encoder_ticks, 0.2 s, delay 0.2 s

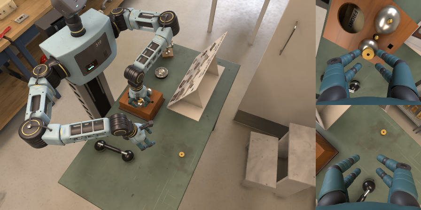R joints 94 49 -93 98 -85 65 -97, 547 -137 1004, 24 35 -91, 83 -56 0, 36, tips 19 -26 131, 19 26 131, -19 26 131, -19 -27 131. L joints 101 20 -100 110 -83 80 131, 376 2 976, 0 -1 -100, 73 68 0, 33, tips 19 24 131, 19 -25 131, -19 -24 131, -19 24 131. Torso joints 710. Base. Camera 877 -399 1953, -36 39 -85, 78 62 -5
3112,2604,989,3165,1082,2782,942,36,19,-26,131,19,26,131,-19,26,131,-19,-27,131,3196,2276,906,3294,1109,2959,3534,33,19,24,131,19,-25,131,-19,-24,131,-19,24,131,710,0,0,2048

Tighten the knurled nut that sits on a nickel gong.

3112,2604,989,3165,1083,2783,942,36,19,-27,131,19,26,131,-19,27,131,-19,-27,131,3210,2293,892,3297,1116,2951,3933,32,19,25,131,19,-24,131,-19,-24,131,-19,24,131,710,0,0,2048
